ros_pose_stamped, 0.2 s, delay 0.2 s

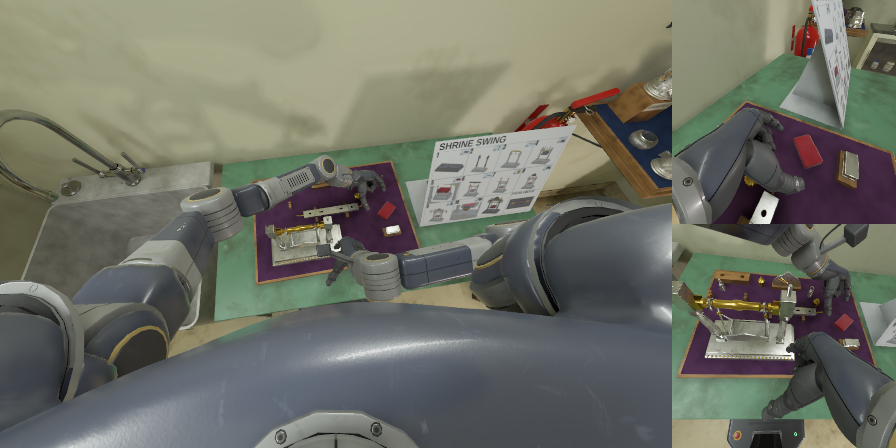R 226 -25 146, -13 47 -88, 90 -31 -30, 67, tips 15 -9 124, 15 102 125, 7 44 74, -10 40 66, -22 39 60. L 445 -203 73, -46 -40 -79, -67 74 2, 56, tips 15 1 124, 15 -95 125, 6 -43 74, -10 -40 66, -22 -39 60. Base. Head -9 67. Camera 90 -11 752, 38 -6 -92, -15 -99 0
right_pose: {position: {x: 0.2264, y: -0.0250, z: 0.1459}, orientation: {x: -0.807, y: -0.535, z: -0.079, w: 0.237}}
right_gripper: {position: 0.0669}
right_thumb: {thumb_x: 0.0149, thumb_y: -0.0088, thumb_z: 0.1240}
right_index: {index_x: 0.0154, index_y: 0.1024, index_z: 0.1248}
right_middle: {middle_x: 0.0065, middle_y: 0.0439, middle_z: 0.0739}
right_ring: {ring_x: -0.0097, ring_y: 0.0401, ring_z: 0.0659}
right_little: {little_x: -0.0215, little_y: 0.0391, little_z: 0.0600}
left_pose: {position: {x: 0.4452, y: -0.2026, z: 0.0734}, orientation: {x: 0.343, y: -0.882, z: 0.108, w: 0.304}}
left_gripper: {position: 0.0558}
left_thumb: {thumb_x: 0.0153, thumb_y: 0.0015, thumb_z: 0.1241}
left_index: {index_x: 0.0154, index_y: -0.0954, index_z: 0.1250}
left_middle: {middle_x: 0.0060, middle_y: -0.0434, middle_z: 0.0743}
left_ring: {ring_x: -0.0100, ring_y: -0.0400, ring_z: 0.0664}
left_little: {little_x: -0.0216, little_y: -0.0394, little_z: 0.0599}
base: {forward: 0.0000, left: 0.0000, turn_left: 0.000}
head: {pan: -0.154, tilt: 1.175}

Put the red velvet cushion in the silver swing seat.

right_pose: {position: {x: 0.2037, y: 0.0177, z: 0.1351}, orientation: {x: -0.847, y: -0.459, z: -0.113, w: 0.244}}
right_gripper: {position: 0.0664}
right_thumb: {thumb_x: 0.0151, thumb_y: -0.0084, thumb_z: 0.1237}
right_index: {index_x: 0.0154, index_y: 0.1025, index_z: 0.1249}
right_middle: {middle_x: 0.0065, middle_y: 0.0439, middle_z: 0.0740}
right_ring: {ring_x: -0.0098, ring_y: 0.0400, ring_z: 0.0658}
right_little: {little_x: -0.0210, little_y: 0.0398, little_z: 0.0594}
left_pose: {position: {x: 0.4492, y: -0.2123, z: 0.0696}, orientation: {x: 0.342, y: -0.882, z: 0.118, w: 0.302}}
left_gripper: {position: 0.0556}
left_thumb: {thumb_x: 0.0152, thumb_y: 0.0015, thumb_z: 0.1240}
left_index: {index_x: 0.0155, index_y: -0.0954, index_z: 0.1250}
left_middle: {middle_x: 0.0060, middle_y: -0.0434, middle_z: 0.0747}
left_ring: {ring_x: -0.0100, ring_y: -0.0400, ring_z: 0.0666}
left_little: {little_x: -0.0214, little_y: -0.0394, little_z: 0.0600}
base: {forward: 0.0002, left: 0.0001, turn_left: 0.001}
head: {pan: -0.154, tilt: 1.173}
